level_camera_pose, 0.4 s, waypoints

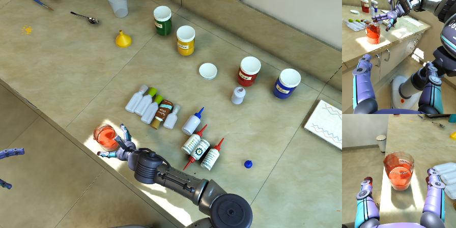R -201 756 263, -68 46 57, 64 -2 77, 83, tips 0 -50 96, 8 50 97, -8 49 97. L -445 717 177, 94 33 -7, 0 -20 -98, 83, tips 0 50 96, 8 -49 97, -8 -49 97. Camera 840, -4 91 41, 100 4 0
R450689316432546557564498577083t500500500i500500500m500500500 L389679294594533493500480402083t500500500i500500500m500500500

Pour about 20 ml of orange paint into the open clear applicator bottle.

R455679311432546557564498577083m500499500
